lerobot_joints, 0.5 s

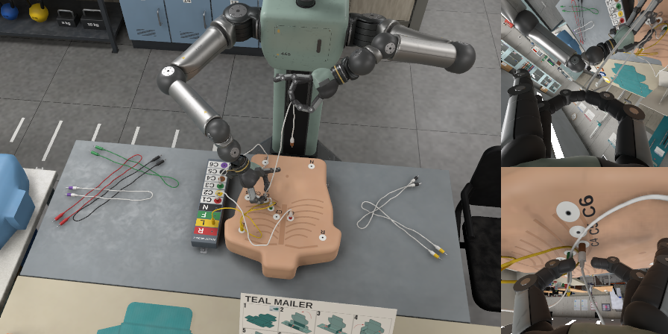R joints 83 38 -85 89 -62 9 -28, 615 -75 119, 12 52 -84, -98 20 -2, 21, tips 0 -22 130, 23 102 129, 0 17 131, -23 103 129. L joints 112 51 -76 121 -45 16 64, 498 -11 468, 29 -82 -48, 59 55 -58, 0, tips 0 9 130, 23 -87 142, 0 -4 132, -23 -78 145. Torso joints 680. Base. Camera 1559 21 1571, -59 -9 -81, -13 99 -2
{"right_j1.pos": 83.2, "right_j2.pos": 38.4, "right_j3.pos": -84.7, "right_j4.pos": 88.9, "right_j5.pos": -61.8, "right_j6.pos": 9.2, "right_j7.pos": -27.7, "right_grip.pos": 17, "right_thumb_x.pos": 0.0, "right_thumb_y.pos": -21.9, "right_thumb_z.pos": 129.7, "right_index_x.pos": 23.0, "right_index_y.pos": 102.1, "right_index_z.pos": 129.3, "right_middle_x.pos": 0.0, "right_middle_y.pos": 16.7, "right_middle_z.pos": 130.8, "right_ring_x.pos": -23.0, "right_ring_y.pos": 102.7, "right_ring_z.pos": 129.2, "left_j1.pos": 111.6, "left_j2.pos": 51.2, "left_j3.pos": -76.4, "left_j4.pos": 120.9, "left_j5.pos": -45.1, "left_j6.pos": 15.8, "left_j7.pos": 64.0, "left_grip.pos": 0, "left_thumb_x.pos": 0.0, "left_thumb_y.pos": 9.1, "left_thumb_z.pos": 129.7, "left_index_x.pos": 23.0, "left_index_y.pos": -86.6, "left_index_z.pos": 141.6, "left_middle_x.pos": 0.0, "left_middle_y.pos": -4.4, "left_middle_z.pos": 132.2, "left_ring_x.pos": -23.0, "left_ring_y.pos": -77.8, "left_ring_z.pos": 145.2, "t1.pos": 680.3, "forward.pos": 0.0, "left.pos": 0.0, "turn_left.pos": 0.0}

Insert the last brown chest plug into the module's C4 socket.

{"right_j1.pos": 87.7, "right_j2.pos": 47.7, "right_j3.pos": -78.4, "right_j4.pos": 106.4, "right_j5.pos": -68.7, "right_j6.pos": 11.3, "right_j7.pos": -16.9, "right_grip.pos": 18, "right_thumb_x.pos": 0.0, "right_thumb_y.pos": -20.8, "right_thumb_z.pos": 129.3, "right_index_x.pos": 23.0, "right_index_y.pos": 102.3, "right_index_z.pos": 129.1, "right_middle_x.pos": 0.0, "right_middle_y.pos": 19.1, "right_middle_z.pos": 130.8, "right_ring_x.pos": -23.0, "right_ring_y.pos": 102.5, "right_ring_z.pos": 129.4, "left_j1.pos": 111.6, "left_j2.pos": 51.2, "left_j3.pos": -76.4, "left_j4.pos": 120.9, "left_j5.pos": -45.1, "left_j6.pos": 15.8, "left_j7.pos": 64.0, "left_grip.pos": 0, "left_thumb_x.pos": 0.0, "left_thumb_y.pos": 1.5, "left_thumb_z.pos": 124.8, "left_index_x.pos": 23.0, "left_index_y.pos": -88.7, "left_index_z.pos": 140.3, "left_middle_x.pos": 0.0, "left_middle_y.pos": 6.7, "left_middle_z.pos": 124.0, "left_ring_x.pos": -23.0, "left_ring_y.pos": -76.9, "left_ring_z.pos": 145.0, "t1.pos": 680.3, "forward.pos": 0.0, "left.pos": 0.0, "turn_left.pos": 0.0}
